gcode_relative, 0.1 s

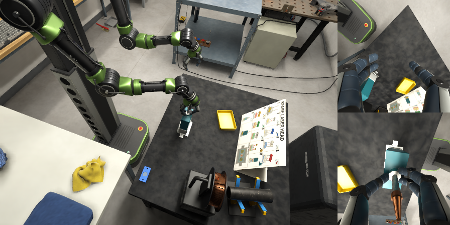R 603 -5 185, -3 -1 -100, -97 -24 3, 17, tips 0 -17 144, 12 17 145, -12 16 145. L 527 317 253, 0 0 -100, 74 67 0, 67, tips 0 43 145, 12 -42 146, -12 -42 146. Base. Camera 660 -607 1054, -16 54 -83, 94 33 4

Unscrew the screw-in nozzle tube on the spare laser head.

T1 G91 G1 X0.0 Y0.0 Z1.0 A0.0 B0.0 C0.0 S12.8
T1 M100 (thumb) 0.0 -10.1 3.1
T1 M100 (index) 0.0 8.0 2.0
T1 M100 (middle) 0.0 8.0 2.0
T2 G91 G1 X0.0 Y0.0 Z0.0 A0.0 B0.0 C0.0 S67.6
